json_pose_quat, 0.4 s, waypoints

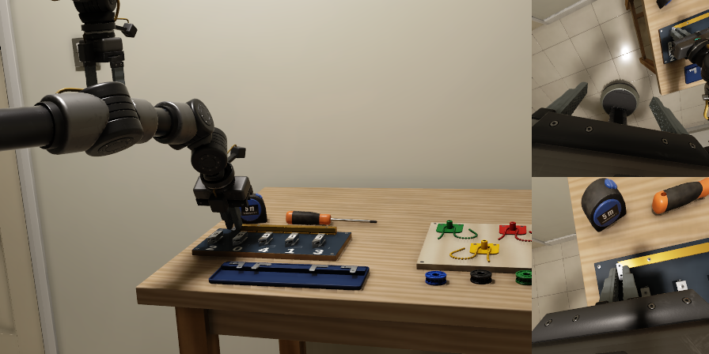R 791 -49 36, 41 29 -86, 55 -84 -2, 9. L 618 134 323, 0 0 -100, 0 -100 0, 110. Camera -90 -1304 476, 60 77 -22, 78 -62 -7
{"right": {"position": [0.791, -0.049, 0.036], "rotation": [0.082, -0.926, -0.273, -0.248], "gripper": 0.009}, "left": {"position": [0.618, 0.134, 0.323], "rotation": [0.000, 1.000, 0.000, 0.000], "gripper": 0.110}}

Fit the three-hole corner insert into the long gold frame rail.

{"right": {"position": [0.795, -0.056, 0.035], "rotation": [0.081, -0.923, -0.275, -0.257], "gripper": 0.007}, "left": {"position": [0.618, 0.135, 0.323]}}
